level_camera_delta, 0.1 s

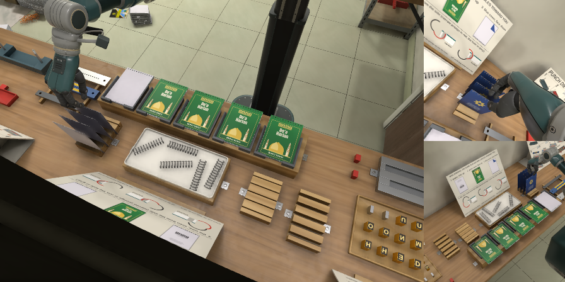R -366 627 490, 0 100 4, -38 4 -93, 10, tips 15 34 124, 24 59 125, 7 60 125, -10 41 66, -21 39 60. Base. Camera 817, 1 87 49, 100 -1 0

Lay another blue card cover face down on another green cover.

R501505499500500500499t500500500i501501500m500499500r500500499l500500500 B500500500
